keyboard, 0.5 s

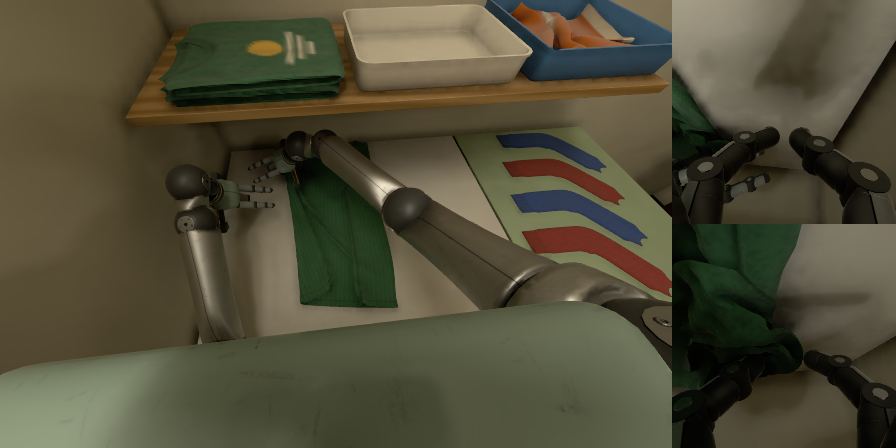R -197 614 607, -42 79 44, -84 -16 -52, 30, tips 0 -25 145, 23 102 130, 0 23 146, -23 102 129. L -292 561 414, -1 89 47, -99 4 -10, 7, tips 0 13 145, 23 -101 130, 0 -11 146, -23 -99 132. Base. Head -6 59. Camera 1412, 0 86 52, 100 0 0

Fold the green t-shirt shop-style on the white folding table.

R> d2 r15 s3 i1 x2
